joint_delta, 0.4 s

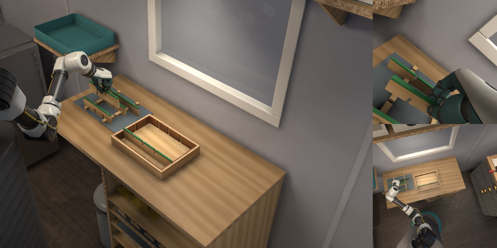R joints 28 1 84 -22 -80 35, 576 -302 971, 4 -2 -100, 80 -60 4, 1, tips 15 40 125, 24 56 126, 6 56 125, -10 42 56, -22 42 51. Torso joints 440. Base. Camera -884 -777 1974, 78 6 -62, 10 -99 3

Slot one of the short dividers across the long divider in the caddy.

R422614621706509359499t502516494i498491496m500493497r500502499l500500500 B500500500
